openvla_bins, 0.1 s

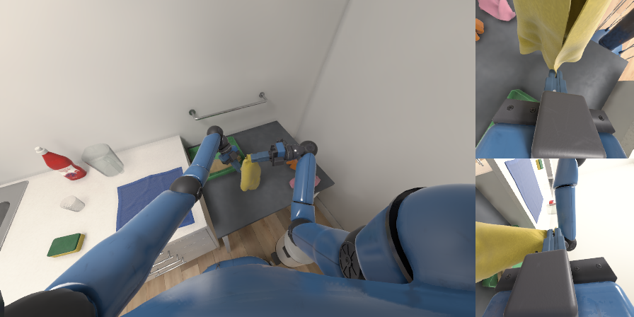R 67 -1 663, -99 16 5, -13 -60 -79, 3. L 7 56 823, 50 76 40, -68 64 -36, 2. Base. Head -10 52. Camera 1635, 0 -61 -79

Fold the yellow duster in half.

128 128 128 126 130 130 11 127 128 128 129 126 127 9 128 128 128 128 128
